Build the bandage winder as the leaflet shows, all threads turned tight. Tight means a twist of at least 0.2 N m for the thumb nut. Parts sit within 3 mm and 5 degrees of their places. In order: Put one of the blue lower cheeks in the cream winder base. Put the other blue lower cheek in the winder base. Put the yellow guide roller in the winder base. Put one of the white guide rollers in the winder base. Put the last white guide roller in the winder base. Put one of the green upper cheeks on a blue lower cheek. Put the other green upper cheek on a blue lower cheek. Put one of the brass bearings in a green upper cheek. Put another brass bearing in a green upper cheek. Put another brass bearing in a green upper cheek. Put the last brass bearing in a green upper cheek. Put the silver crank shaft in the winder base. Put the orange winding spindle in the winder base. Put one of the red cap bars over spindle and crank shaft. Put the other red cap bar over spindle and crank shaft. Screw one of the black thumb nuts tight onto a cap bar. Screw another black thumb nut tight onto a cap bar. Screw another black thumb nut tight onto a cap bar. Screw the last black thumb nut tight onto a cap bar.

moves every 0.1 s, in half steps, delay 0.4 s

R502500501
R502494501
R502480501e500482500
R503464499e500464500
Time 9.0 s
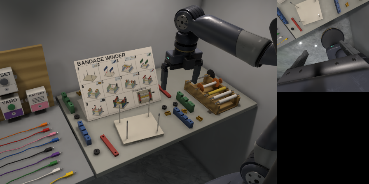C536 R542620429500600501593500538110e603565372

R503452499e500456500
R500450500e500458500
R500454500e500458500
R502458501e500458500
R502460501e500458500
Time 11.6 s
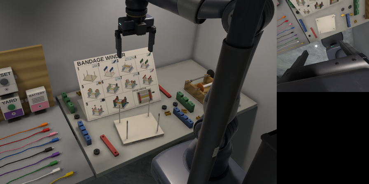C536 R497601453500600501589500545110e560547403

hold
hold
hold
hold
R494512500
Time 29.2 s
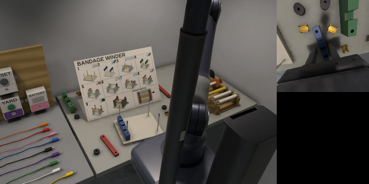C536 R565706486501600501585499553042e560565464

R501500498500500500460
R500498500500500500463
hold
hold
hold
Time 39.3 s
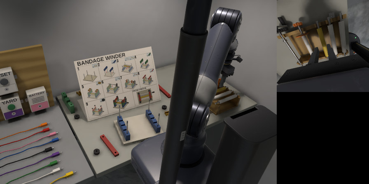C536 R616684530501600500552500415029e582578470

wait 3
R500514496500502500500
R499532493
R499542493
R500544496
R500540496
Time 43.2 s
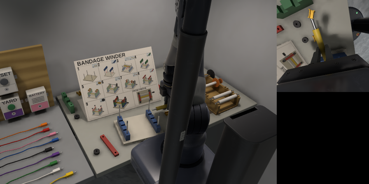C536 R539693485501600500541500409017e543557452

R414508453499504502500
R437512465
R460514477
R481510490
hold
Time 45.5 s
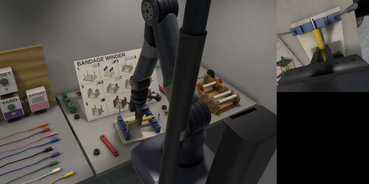C536 R508701468501600501536501407017e520561450

hold
R498506499
hold
R502504496
hold
R505500498
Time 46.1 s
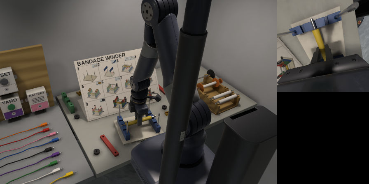C536 R508701468501600501536501407017e520562450

R506500500
hold
R505500504
R502502505
R499502502
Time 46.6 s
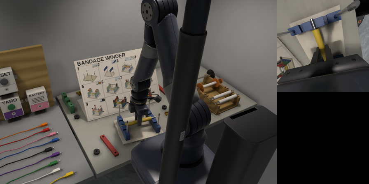C536 R508702467499600501536501407017e520562450

R500502500
R501502498
hold
hold
R500504500501500498510
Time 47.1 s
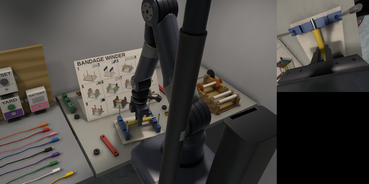C536 R508702468499600500537501407017e520562451

R500504500501500498504
hold
R503498499
hold
hold
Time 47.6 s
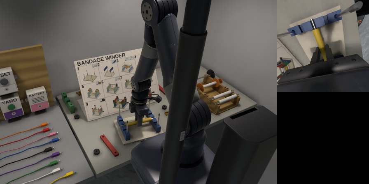C536 R508703468499600501536501407025e520562451

hold
R502480501
R507460503
R535454515500498500500
R566460530498496499508
R588470539498496499500
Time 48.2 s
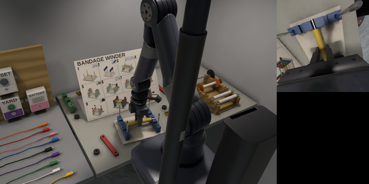C536 R508702468500600501536501407021e521561450

R598480546500496500500
R603486548500496500500
R603488548500496500500
R606490547501496498500
R605490549501496498500
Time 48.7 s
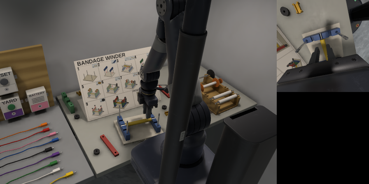C536 R523692475500600500539500408029e537555446

R605490549501494498500
R603490548501494498500
R605490549501496498500
R605490549501496498500
R603490548501496498500
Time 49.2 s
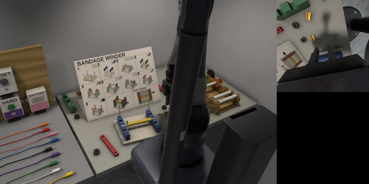C536 R548689486500600500542500409029e549555448

R603490548500496500500
R603490550500494500500
R605490549
R603490548501496498500
R602490547501496498500
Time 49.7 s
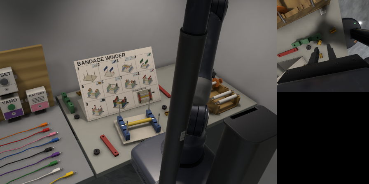C536 R579686500500600500546500411029e565560454

R598494546501496498500
R593498542501496498500
R571504532500496500500
R543510521
R520508509
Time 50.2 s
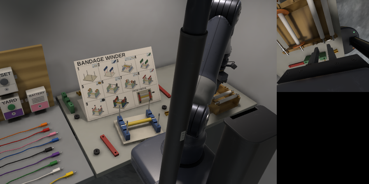C536 R607683514500600500550500413029e579568461

R506502500501500498500
hold
hold
hold
hold
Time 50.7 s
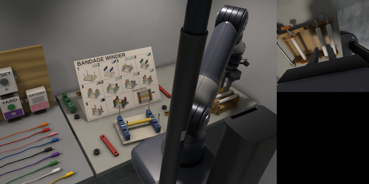C536 R621684520500600500551500414029e585574465

R496498498
hold
R496498498
hold
hold
hold
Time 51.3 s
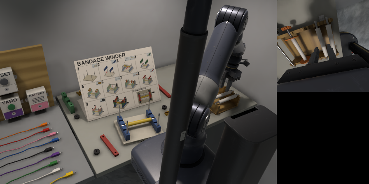C536 R621684520500600500551500414029e585574464

R500516500
R500532500
R500542500
R501544498
R501542498
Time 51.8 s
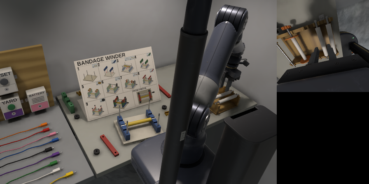C536 R621685520500600500551500414029e585575465

R498534499
R498518499
hold
hold
R499498497500500500471
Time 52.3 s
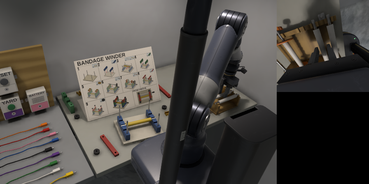C536 R621696520500600500551500414029e587579468

hold
hold
R501498498
hold
hold
hold
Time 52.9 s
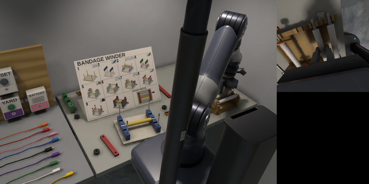C536 R621697520500600500551500414017e588581469

R499480497
R494464493
R471454477500502500500
R444458459500504500500
R428472445
R418488437500504500500
